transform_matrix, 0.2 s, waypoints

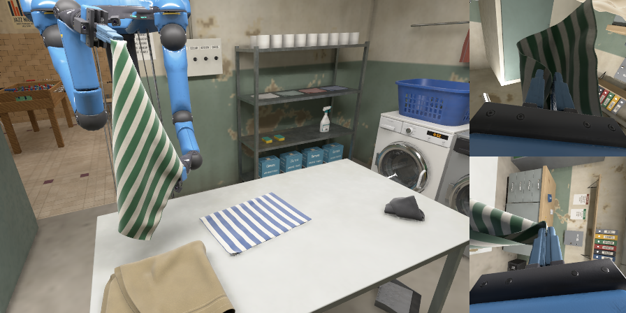R 564 -30 1489, 81 47 -34, 25 24 94, 2. L 543 1 1044, 62 -79 0, 79 62 0, 17. Base. Camera 1386 -47 1476, -85 35 -39, 39 92 -3
right matrix: -0.527 0.251 0.812 0.564 0.846 0.243 0.475 -0.030 -0.078 0.937 -0.340 1.489; gripper: 0.002
left matrix: 0.001 0.786 0.618 0.543 0.006 0.618 -0.786 0.001 -1.000 0.004 -0.004 1.044; gripper: 0.017
base: 0.000 0.000 0.000

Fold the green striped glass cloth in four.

right matrix: -0.528 0.250 0.812 0.564 0.846 0.244 0.475 -0.030 -0.079 0.937 -0.340 1.489; gripper: 0.000
left matrix: -0.001 0.786 0.618 0.543 -0.003 0.618 -0.786 0.001 -1.000 -0.002 0.002 1.044; gripper: 0.007
